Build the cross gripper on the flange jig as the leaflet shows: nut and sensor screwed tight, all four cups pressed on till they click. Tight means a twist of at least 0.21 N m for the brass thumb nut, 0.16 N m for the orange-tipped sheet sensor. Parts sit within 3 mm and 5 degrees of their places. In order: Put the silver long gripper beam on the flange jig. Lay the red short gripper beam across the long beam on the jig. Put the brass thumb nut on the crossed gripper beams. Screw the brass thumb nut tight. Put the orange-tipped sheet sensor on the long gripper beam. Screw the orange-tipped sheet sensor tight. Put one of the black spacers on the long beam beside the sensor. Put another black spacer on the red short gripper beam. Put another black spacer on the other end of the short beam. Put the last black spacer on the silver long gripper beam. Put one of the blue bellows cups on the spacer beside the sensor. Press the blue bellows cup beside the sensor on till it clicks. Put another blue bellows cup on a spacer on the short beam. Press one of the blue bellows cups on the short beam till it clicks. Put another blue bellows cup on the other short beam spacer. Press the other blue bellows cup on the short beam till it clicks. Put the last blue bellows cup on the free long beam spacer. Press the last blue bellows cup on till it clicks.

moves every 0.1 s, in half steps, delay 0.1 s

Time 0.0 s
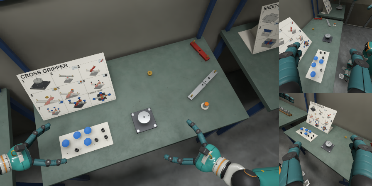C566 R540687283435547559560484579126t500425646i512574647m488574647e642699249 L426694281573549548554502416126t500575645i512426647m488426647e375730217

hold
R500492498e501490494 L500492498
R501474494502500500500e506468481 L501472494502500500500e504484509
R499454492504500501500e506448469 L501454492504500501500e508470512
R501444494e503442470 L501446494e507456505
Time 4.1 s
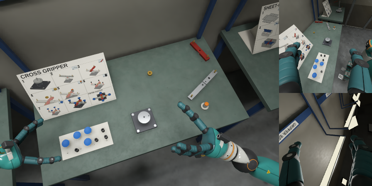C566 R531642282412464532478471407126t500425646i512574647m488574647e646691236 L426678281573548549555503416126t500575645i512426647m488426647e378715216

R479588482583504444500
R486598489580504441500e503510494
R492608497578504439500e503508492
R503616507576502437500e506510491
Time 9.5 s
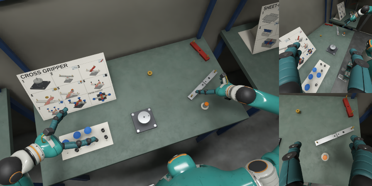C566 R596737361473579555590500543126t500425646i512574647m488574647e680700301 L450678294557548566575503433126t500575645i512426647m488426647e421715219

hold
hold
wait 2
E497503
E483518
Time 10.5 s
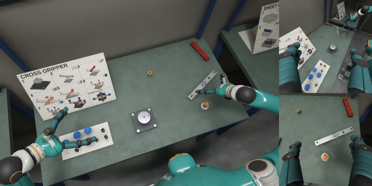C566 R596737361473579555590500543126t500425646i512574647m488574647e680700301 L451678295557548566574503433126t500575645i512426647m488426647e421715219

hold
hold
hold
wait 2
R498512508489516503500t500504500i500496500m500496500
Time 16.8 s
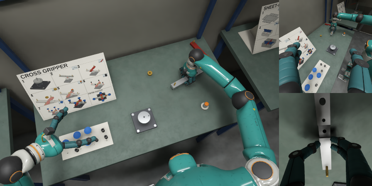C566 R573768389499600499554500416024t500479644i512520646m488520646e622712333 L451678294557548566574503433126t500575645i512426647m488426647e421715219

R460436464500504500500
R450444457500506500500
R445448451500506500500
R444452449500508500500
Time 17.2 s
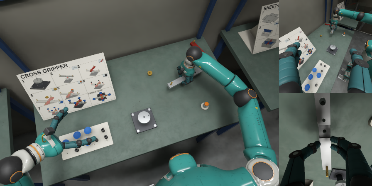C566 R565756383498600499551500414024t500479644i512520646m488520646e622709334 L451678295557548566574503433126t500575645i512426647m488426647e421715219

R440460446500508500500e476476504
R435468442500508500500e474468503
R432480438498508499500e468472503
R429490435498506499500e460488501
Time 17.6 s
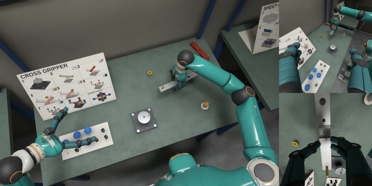C566 R552748371498600500546501411024t500479644i512520646m488520646e617704335 L451678295557548566574503433126t500575645i512426647m488426647e421715219

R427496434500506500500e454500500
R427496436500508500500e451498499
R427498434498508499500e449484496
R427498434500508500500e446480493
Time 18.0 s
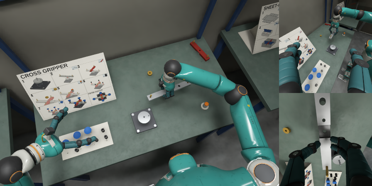C566 R534747354498600499540500409024t500479644i512520646m488520646e604702335 L451678295557548566575502433126t500575645i512426647m488426647e421715219

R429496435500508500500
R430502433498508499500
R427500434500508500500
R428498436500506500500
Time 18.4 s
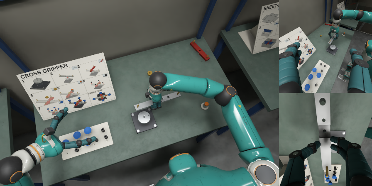C566 R520747341498600499535500407024t500479644i512520646m488520646e595700333 L451678295557548566574503433126t500575645i512426647m488426647e421715219

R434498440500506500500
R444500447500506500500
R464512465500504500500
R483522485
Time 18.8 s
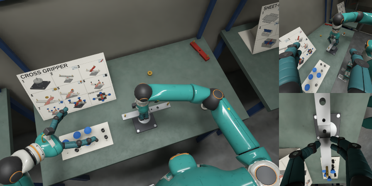C566 R505747327498600499531500405024t500479644i512520646m488520646e579700327 L451678294557548566575503433126t500575645i512426647m488426647e421715219

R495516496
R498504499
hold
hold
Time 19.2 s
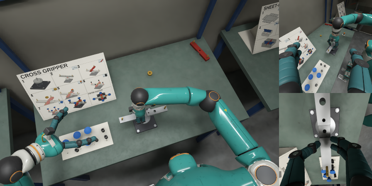C566 R503750326498600499530500405024t500479644i512520646m488520646e579701327 L451678295557548566574503433126t500575645i512426647m488426647e421715219

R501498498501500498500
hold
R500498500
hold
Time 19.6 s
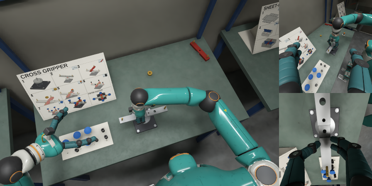C566 R503750326499600499530500405024t500479644i512520646m488520646e579701327 L451678295557548566574503433126t500575645i512426647m488426647e421715219

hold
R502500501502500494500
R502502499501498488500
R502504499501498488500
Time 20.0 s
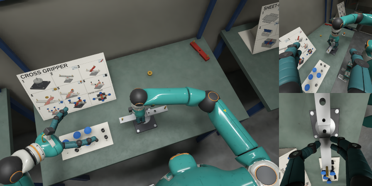C566 R504751326501600500530500405024t500479644i512520646m488520646e578701327 L451678295557548566574503433126t500575645i512426647m488426647e421715219

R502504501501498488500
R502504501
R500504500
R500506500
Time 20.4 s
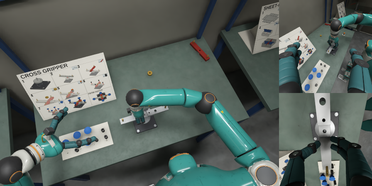C566 R504752326508600500531498405024t500479644i512520646m488520646e574700325 L451678295557548566574502433126t500575645i512426647m488426647e421715219

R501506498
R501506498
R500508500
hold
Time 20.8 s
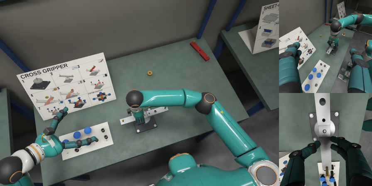C566 R504754326508600500531498405024t500479644i512520646m488520646e574701325 L451678295557548566574503433126t500575645i512426647m488426647e421715219

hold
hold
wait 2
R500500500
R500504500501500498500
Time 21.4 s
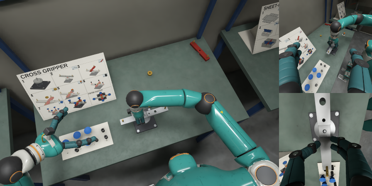C566 R504754326508600500531498405024t500479644i512520646m488520646e574702325 L451678295557548566574503433126t500575645i512426647m488426647e421715219

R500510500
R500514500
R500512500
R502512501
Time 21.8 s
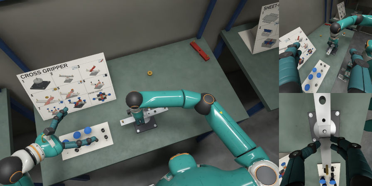C566 R504756326508600501531498405024t500479644i512520646m488520646e574702324 L451678294557548566575503433126t500575645i512426647m488426647e421715219

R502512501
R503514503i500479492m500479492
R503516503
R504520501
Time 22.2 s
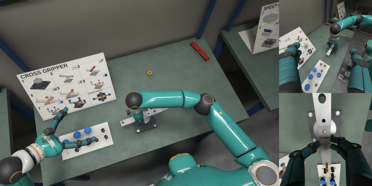C566 R504757326508600501532498405024t500479644i512519645m488520646e574703324 L451678294557548566574503433126t500575645i512426647m488426647e421715219

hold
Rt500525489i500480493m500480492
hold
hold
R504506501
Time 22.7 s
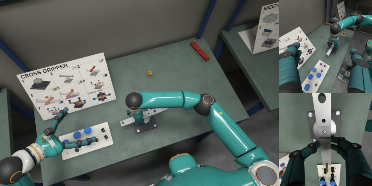C566 R504757326508600501532498405024t500479644i512520645m488520646e574703324 L451678294557548566574502433126t500575645i512426647m488426647e421715219

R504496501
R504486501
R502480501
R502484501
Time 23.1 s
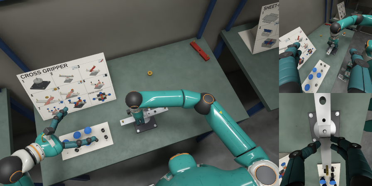C566 R504755326509600501531498405024t500479644i512520646m488520646e574702325 L451678295557548566574502433126t500575645i512426647m488426647e421715219

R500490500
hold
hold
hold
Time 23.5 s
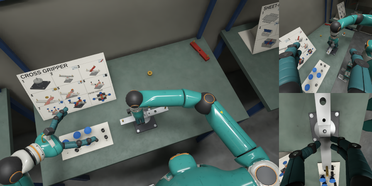C566 R504754326508600501531498405024t500479644i512520646m488520646e574701325 L451678294557548566574503433126t500575645i512426647m488426647e421715219

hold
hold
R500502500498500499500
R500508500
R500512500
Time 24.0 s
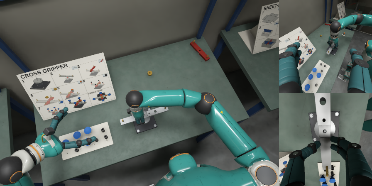C566 R504754326508600500531498405024t500479644i512520646m488520646e574701325 L451678294557548566574503433126t500575645i512426647m488426647e421715219

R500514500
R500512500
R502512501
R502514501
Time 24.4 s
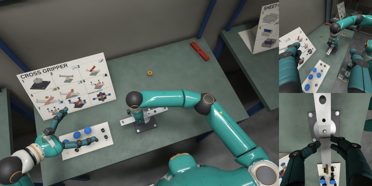C566 R504756326508600500531497405024t500479644i512520646m488520646e574703324 L451678294557548566574503433126t500575645i512426647m488426647e421715219

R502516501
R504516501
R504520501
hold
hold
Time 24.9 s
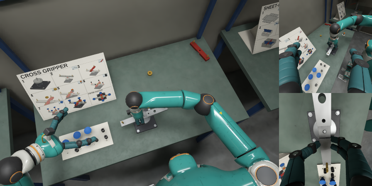C566 R504757326508600500531498405024t500479644i512520645m488520646e574703324 L451678294557548566574503433126t500575645i512426647m488426647e421715219

R504508501
R504496501
R504486501
R502480501
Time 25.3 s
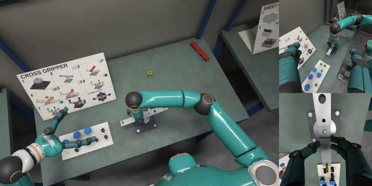C566 R504756326509600500531497405024t500479644i512520646m488520646e574702324 L451678295558548566575502433126t500575645i512426647m488426647e421715219

R500484500
R500490500
hold
hold
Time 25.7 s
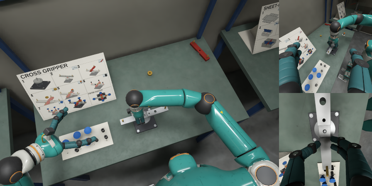C566 R504754326508600500531497405024t500479644i512520646m488520646e574701325 L451678294557548566574503433126t500575645i512426647m488426647e421715219

hold
hold
hold
R500504500498498501500
R500508500
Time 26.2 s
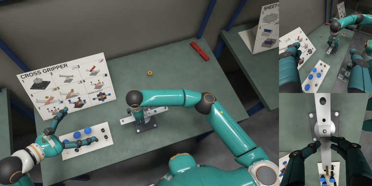C566 R504754326508600499532497405024t500479644i512520646m488520646e574701325 L451678294557548566574503433126t500575645i512426647m488426647e421715219

R500512500
R500514500
R500512500
R502512501
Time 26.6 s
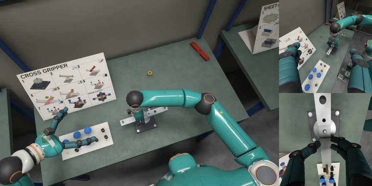C566 R504757326507600499532496405024t500479644i512520646m488520646e574703325 L451678294557548566575503433126t500575645i512426647m488426647e421715219

R502510501
R500506500
R500508500
R500508500
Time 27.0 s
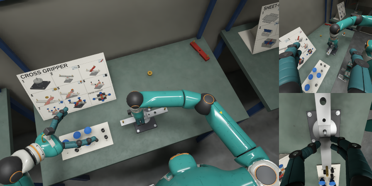C566 R504759326507600499532496405024t500479644i512520646m488520646e575704325 L451678294557548566574503433126t500575645i512426647m488426647e421715219

R500504500
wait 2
R500502500500500500500t500513495i500489496m500490497
R500500500t500501500i500499500m500499500
Rt500498500i500501500m500501500
Rt500497500i500503500m500502500
Rt500497500i500504500m500503500
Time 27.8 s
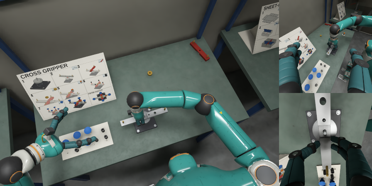C566 R504759326507600499532496405027t500477645i512521647m488521646e575704325 L451678294557548566574503433126t500575645i512426647m488426647e421715219

Rt500495500i500507500m500506500
Rt500495501m500506500
Ri500504500
hold
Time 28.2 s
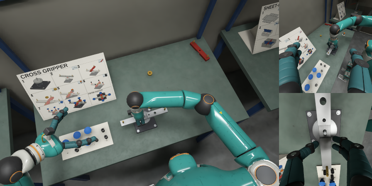C566 R504760326507600499532496405039t500472645i512528647m488527646e575704325 L451678295557548566574502433126t500575645i512426647m488426647e421715219

hold
R500480500
R500458500
R500440500
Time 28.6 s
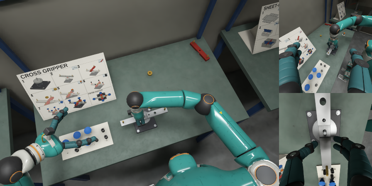C566 R504758326507600499532496405041t500471646i512529647m488528646e575703325 L451678295557548566574502433126t500575645i512426647m488426647e421715219

R501434498
R500442500e499454502
R500458500e500462500
R500478500
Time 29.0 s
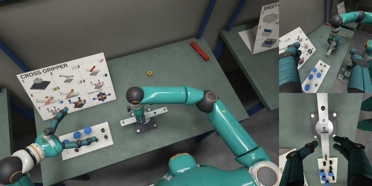C566 R504744326507600499532497405041t500471646i512529647m488529646e574693325 L451678295557548566575502433126t500575645i512426647m488426647e421715219

R500492500
hold
hold
hold
B502497500
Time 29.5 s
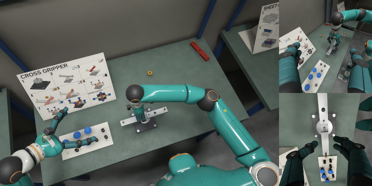C566 R504742326507600499532496405041t500471646i512529647m488529646e574693325 L451678295557548566574503433126t500575645i512426647m488426647e421715219

B505491500
R501500502 B509484500
B512478500
B515473500
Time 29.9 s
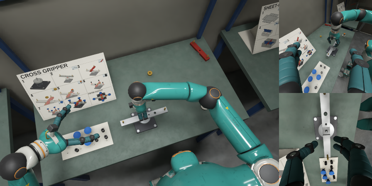C566 R509742331508600499532497405041t500471646i512529647m488529646e579693330 L455678299558548566575503433126t500575645i512426647m488426647e426715224

B517469500
B519467500
B519467500
B518467500
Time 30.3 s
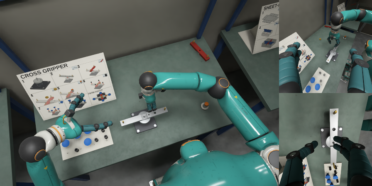C566 R520742343507600499532496405041t500471646i512529647m488529646e590693342 L467678312557548566574503433126t500575645i512426647m488426647e437715236

B517468500
B516471500
B514476500
B511481500
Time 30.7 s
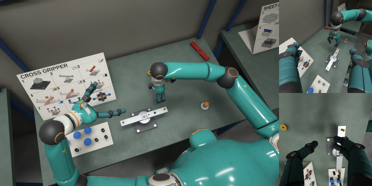C566 R531742354507600499532496405041t500471646i512529647m488529646e600693353 L477678323557549566574503433126t500575645i512426647m488426647e447715247

B507487500
B504494500
hold
hold
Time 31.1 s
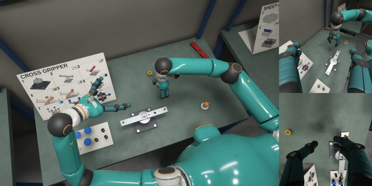C566 R533742357507600499532496405041t500471646i512529647m488529646e603693356 L480678326557549566574503433126t500575645i512426647m488426647e450715250

hold
hold
hold
E509500
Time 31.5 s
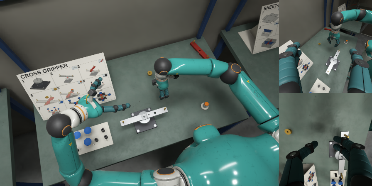C566 R533742357507600499532496405041t500471646i512529647m488529646e603693356 L480678325557548566574503433126t500575645i512426647m488426647e450715250

E527500
E543500
E544500
hold
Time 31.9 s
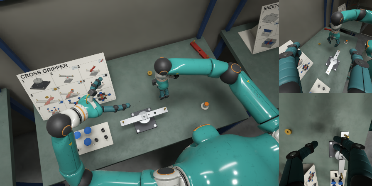C566 R533742357507600499532496405041t500471646i512529647m488529646e603693356 L480678325557548566574503433126t500575645i512426647m488426647e450715250

hold
hold
hold
hold
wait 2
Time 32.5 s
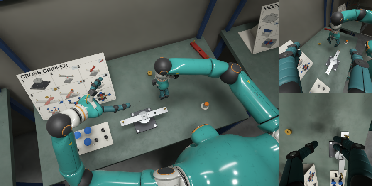C566 R533742357507600499532496405041t500471646i512529647m488529646e603693356 L480678325557548566574503433126t500575645i512426647m488426647e450715250

R503478504500498500500t500493500i500506500m500506500e504478500
R511460510500494500500t500492500i500507500m500507500e510460503
R534476535502478501500e533472514
R558508558503460499500t500497500
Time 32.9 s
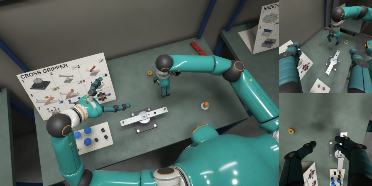C566 R536737360507600500539497408053t500464646i512534647m488534646e607687357 L479678325557548566574503433126t500575645i512426647m488426647e450715250

R572522572504452500500
R573524572504450500500
R572524574504448500500
R573524572505448498500
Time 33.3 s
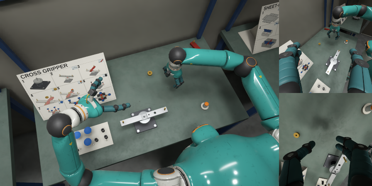C566 R550741374506600505567499426055t500464646i512535647m488535646e619689362 L480678326557548566574502433126t500575645i512426647m488426647e450715250

R575526573505450498500
R574526575504450500500
R572524574504448500500
R574524575505448498500
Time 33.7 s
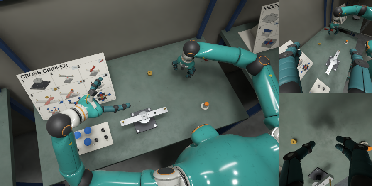C566 R566747391504599510590501457055t500464646i512535647m488535646e635692365 L480678325557548566574503433126t500575645i512426647m488426647e450715250

R575526573505450498500
R575526573504450500500
R574524575504448500500
R572524574504448500500
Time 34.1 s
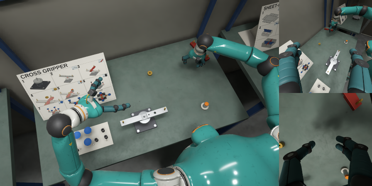C566 R583753407499599513600502494055t500464646i512535647m488535646e649695366 L480678325557548566574503433126t500575645i512426647m488426647e450715250

R573524572505450498500
R573524572505450498500
R572524572504450500500
R567522567504454500500
